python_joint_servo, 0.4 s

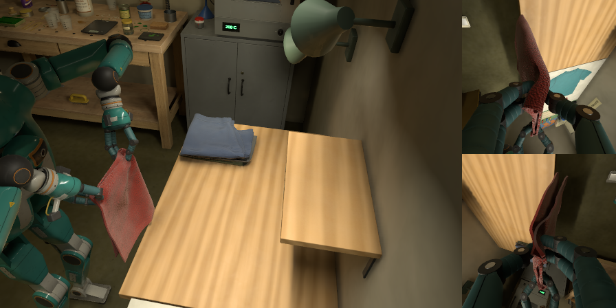R joints 59 48 -19 126 79 -95 -113, 417 -94 1090, 32 50 -81, -93 -1 -37, 2, tips 0 -9 143, 12 9 146, -12 11 146. L joints 86 69 -58 126 89 -63 -106, 422 73 1088, 33 -48 -81, 93 0 37, 4, tips 0 10 144, 12 -12 147, -12 -10 146. Torso joints 486. Base. Camera 865 -614 1783, -13 74 -66, 98 20 3
right.servo_j([1.028, 0.843, -0.326, 2.202, 1.383, -1.661, -1.972])
right.gripper.move(0.002)
right.move_thumb(0.000, -0.009, 0.143)
right.move_index(0.012, 0.009, 0.146)
right.move_middle(-0.012, 0.011, 0.146)
left.servo_j([1.506, 1.211, -1.017, 2.197, 1.560, -1.102, -1.851])
left.gripper.move(0.004)
left.move_thumb(0.000, 0.010, 0.144)
left.move_index(0.012, -0.012, 0.147)
left.move_middle(-0.012, -0.010, 0.146)
torso.move(0.486)
base.move(0.000, 0.000, 0.000)

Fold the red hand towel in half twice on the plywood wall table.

right.servo_j([1.027, 0.843, -0.326, 2.202, 1.383, -1.661, -1.971])
right.gripper.move(0.000)
right.move_thumb(0.000, 0.015, 0.129)
right.move_index(0.012, -0.011, 0.135)
right.move_middle(-0.012, -0.009, 0.136)
left.servo_j([1.505, 1.212, -1.016, 2.197, 1.561, -1.102, -1.851])
left.gripper.move(0.000)
left.move_thumb(0.000, 0.000, 0.139)
left.move_index(0.012, -0.002, 0.142)
left.move_middle(-0.012, -0.002, 0.142)
